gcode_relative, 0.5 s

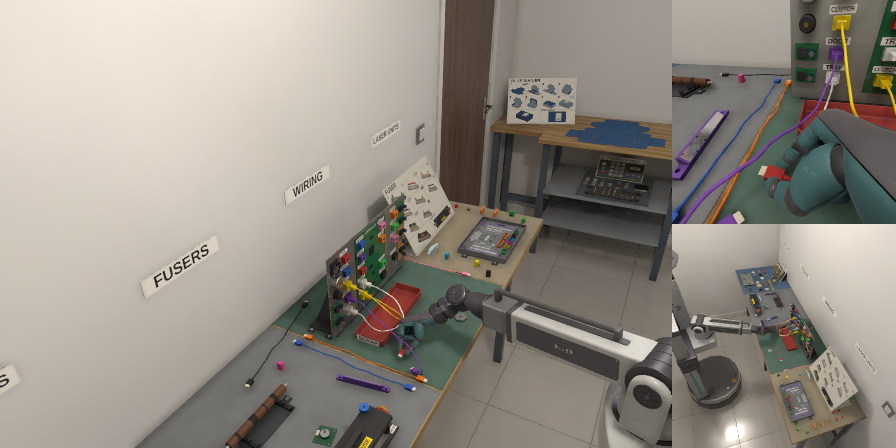R 666 -145 885, 16 62 -77, 97 -25 0, 0, tips 17 35 123, 16 60 122, 7 33 78, -8 29 70, -16 29 61. Base. Camera 373 1015 1964, 34 -81 -47, -93 -35 -6

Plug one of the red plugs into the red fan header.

G91 G1 X-7.3 Y-75.4 Z75.0 A-0.1 B0.1 C-14.1 S0.0
M100 (thumb) 0.9 -3.5 1.9
M100 (index) -0.3 0.8 0.3
M100 (middle) 0.1 -0.2 -5.0
M100 (ring) -0.7 -0.3 -3.8
M100 (little) -0.7 1.2 -2.3
